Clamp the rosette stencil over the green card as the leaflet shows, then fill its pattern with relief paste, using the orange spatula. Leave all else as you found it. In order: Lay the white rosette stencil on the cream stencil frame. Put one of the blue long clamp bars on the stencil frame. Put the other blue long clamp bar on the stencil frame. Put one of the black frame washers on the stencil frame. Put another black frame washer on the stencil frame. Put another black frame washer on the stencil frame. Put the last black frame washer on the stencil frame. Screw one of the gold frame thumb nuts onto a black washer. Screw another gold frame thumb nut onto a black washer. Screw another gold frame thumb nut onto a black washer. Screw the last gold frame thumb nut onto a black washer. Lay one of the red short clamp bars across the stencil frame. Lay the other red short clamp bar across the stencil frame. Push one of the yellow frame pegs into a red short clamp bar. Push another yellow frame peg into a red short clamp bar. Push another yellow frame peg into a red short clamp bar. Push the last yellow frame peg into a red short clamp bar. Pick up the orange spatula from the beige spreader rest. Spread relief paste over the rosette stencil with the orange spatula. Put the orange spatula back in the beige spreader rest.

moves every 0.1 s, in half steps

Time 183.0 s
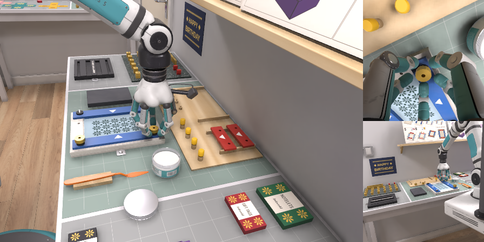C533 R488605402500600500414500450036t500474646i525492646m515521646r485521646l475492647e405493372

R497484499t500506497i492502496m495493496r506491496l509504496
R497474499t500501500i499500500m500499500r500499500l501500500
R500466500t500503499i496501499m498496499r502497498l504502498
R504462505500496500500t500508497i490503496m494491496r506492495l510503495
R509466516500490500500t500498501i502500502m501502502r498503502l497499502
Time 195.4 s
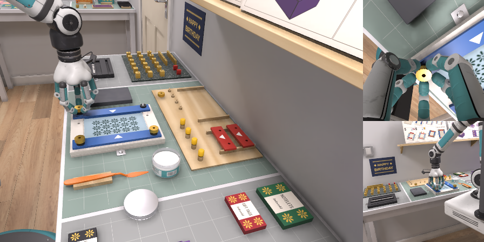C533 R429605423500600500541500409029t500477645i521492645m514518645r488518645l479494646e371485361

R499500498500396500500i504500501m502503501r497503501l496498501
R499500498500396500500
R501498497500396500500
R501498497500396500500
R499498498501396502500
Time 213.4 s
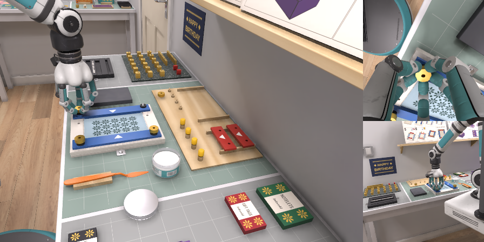C533 R429605423500600500598500482020t500482645i517494645m511514645r490514645l483493645e372485361

R499496498502604499500
R501496497502604499500
R501496497500604500500
R499496498500604500500
R499496498500604500500
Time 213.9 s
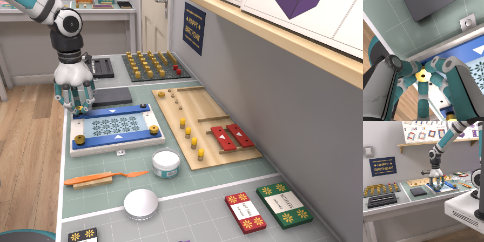C533 R429605423500600500539500408020t500482645i517494645m511514645r489514645l483493645e372485361

R501496497500604500500t500511494i484507490m489486490r509486491l516505491
R501496497500604500500t500505497i493503496m495494496r504494496l507502496
R499496498502602499500t500499500i501500500m501500500r501500500l501500500
R500496500502562499500m501500500r500501500l500499500
R500500500500504500500t500499500m500500499l500499500
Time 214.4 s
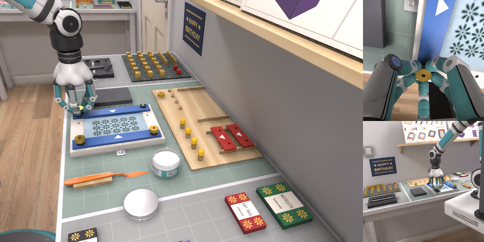C533 R429605423500600500456500410023t500481645i518494646m512516646r489516646l481493646e372485361

R499502498500452500500i500500499m500500499r499500499l499499499
R499500498500418500500t500498499i502499499m501501499r498501499l498499499
R501500497500402500500t500494500i506498500m504505500r497504500l494499500
R501500497500398500500t500494501i508497501r496506501l494499501
R499498498500398500500i506498501m503505501
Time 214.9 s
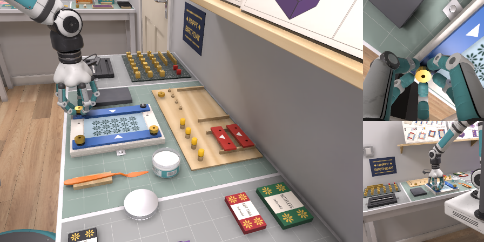C533 R429606423500600500526500403033t500475645i523492645m515520645r485519645l477492645e372485361

R499498498500398500500t500497501i503499501l497500501
R499498498500400500500t500498501
R501500497500400500500
R501500497500398500500
R499498498500398500500
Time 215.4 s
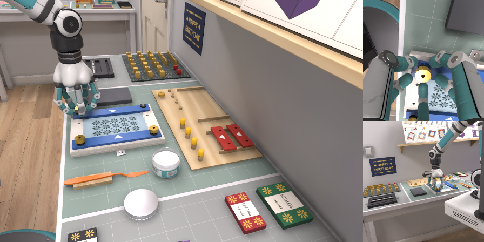C533 R429606423500600500594500467039t500472646i527491646m516522646r483522646l474492646e372485361

R499498498500400500500
R499498498500400500500
R501500497500398500500
R501500497500398500500
R499498498500400500500
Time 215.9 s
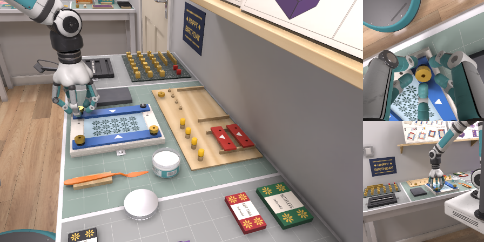C533 R429606423500600500581500559039t500472646i527491646m516522646r483522646l474492646e372485361

R499498498500400500500
R501498497500398500500
R502500499500398500500
R500500500500400500500
R499498498500400500500
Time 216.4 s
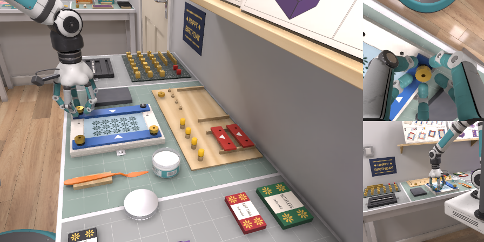C533 R429606423500600500499500600039t500472646i527491646m516522646r483522646l474492646e372485361

R499498498500398500500
R501498497500398500500
R501498497500398500500
R499500498500400500500
R499500498502400499500
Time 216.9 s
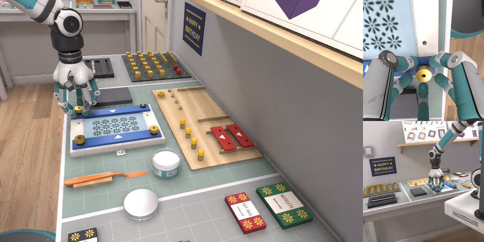C533 R429606423500600500417500556039t500472646i527491646m516522646r483522646l474492646e372485362

R501498497502398499500
R501498497499398498500
R499498498499400498500t500503500i498501500m499499500r501499500l502501500
R499500498500400500500t500506500i495502500m497496500r503496500l505502500
R499500498500414500500t500509500i492503500m495493500r505493500l508503500
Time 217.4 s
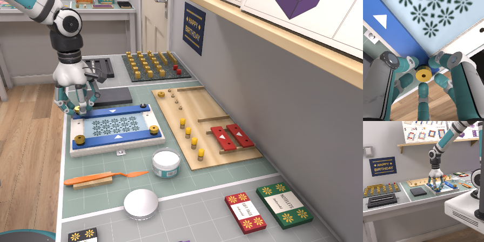C533 R429606423500600500407500464036t500475647i525492646m515521646r484521646l476492646e372485361

R501498497500454500500t500505500i490503500m494492500r506492500
Rt500505500i496501500m497496500r503497500
Rt500504500i496501500m497496500r503496500l504501500
Rt500505497i493502496m496494496r504494496l507502496
Rt500511493i484505490m490487490r510487490l516505490
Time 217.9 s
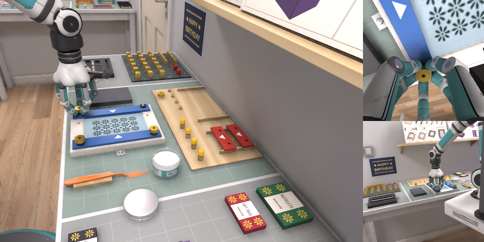C533 R429605423500600500416500445022t500482647i518494647m511516647r488515647l481494647e372485361

R499500498500502500500t500516489i477508484m486480484r514481484l523507484
R500498500500534500500t500516491i479508486m487481486r514482486l522507486
R500496500500576500500t500515492r513482487
R499496498502598499500r512482487
R499496498502602499500
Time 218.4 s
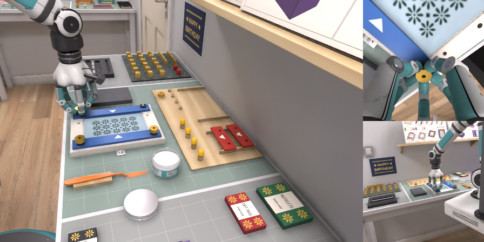C533 R429606423500600500401500490020t500483646i516494646m511514646r490515645l483494645e372485361

R499496498500602500500
R500496500501602502500
R500496500500602500500
R499496498500602500500
R500496500502602499500
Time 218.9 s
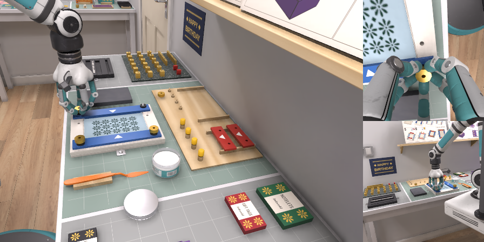C533 R429606423500600500435500576020t500483646i516494646m511514646r490515645l483494645e372485361

R500496500502602499500t500515491i480510486r511481487l520507487
R500496500500602500500
R502496499500602500500
R502496499502602499500
R502496499502602499500
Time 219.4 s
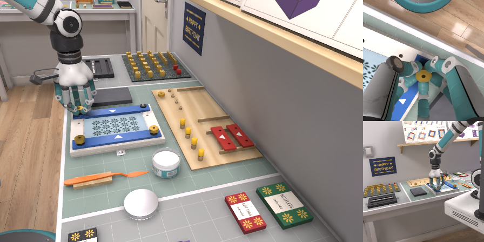C533 R429606423500600500527500596020t500483646i517494646m510514646r490514645l483494645e372485361

R502496499500604500500
R502496499500604500500
R502496499502602499500
R502496499502602499500
R502496499500602500500
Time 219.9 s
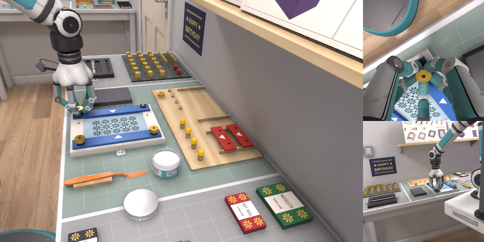C533 R429606423500600500595500532020t500483646i516494646m511514646r490515645l483494645e372485361

R502496499500602500500
R501496497502602499500i480511486m487482486r511481487l520508487
R501496497502602499500
R502496499500604500500
R502496499500604500500i481512486m485483486r509480487l521505487
